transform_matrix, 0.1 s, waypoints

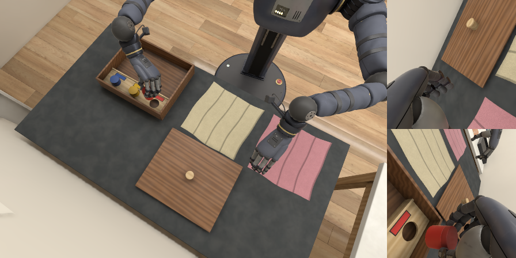R 603 -401 137, 46 -7 -88, 16 99 1, 33, tips 14 21 124, 21 69 125, 4 69 125, -12 62 121, -28 64 109. L 691 78 115, 20 23 -95, -84 54 -4, 75, tips 15 -2 125, 21 -91 126, 4 -92 125, -12 -91 122, -27 -92 108. Base. Camera 922 -104 870, -30 -11 -95, -35 94 1
right matrix: -0.873 0.157 0.462 0.603 0.142 0.988 -0.068 -0.401 -0.467 0.006 -0.884 0.137; gripper: 0.033; thumb: 0.014 0.021 0.124; index: 0.021 0.069 0.125; middle: 0.004 0.069 0.125; ring: -0.012 0.062 0.121; little: -0.028 0.064 0.109
left matrix: -0.506 -0.840 0.198 0.691 -0.809 0.541 0.229 0.078 -0.300 -0.045 -0.953 0.115; gripper: 0.075; thumb: 0.015 -0.002 0.125; index: 0.021 -0.091 0.126; middle: 0.004 -0.092 0.125; ring: -0.012 -0.091 0.122; little: -0.027 -0.092 0.108
base: 0.000 0.000 0.000

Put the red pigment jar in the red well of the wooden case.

right matrix: -0.875 0.145 0.463 0.603 0.135 0.989 -0.056 -0.398 -0.466 0.013 -0.885 0.117; gripper: 0.019; thumb: 0.016 0.039 0.120; index: 0.021 0.060 0.123; middle: 0.004 0.062 0.123
left matrix: -0.505 -0.839 0.202 0.691 -0.808 0.542 0.231 0.078 -0.303 -0.047 -0.952 0.115; gripper: 0.074; thumb: 0.015 -0.003 0.125; ring: -0.012 -0.092 0.122; little: -0.027 -0.091 0.108
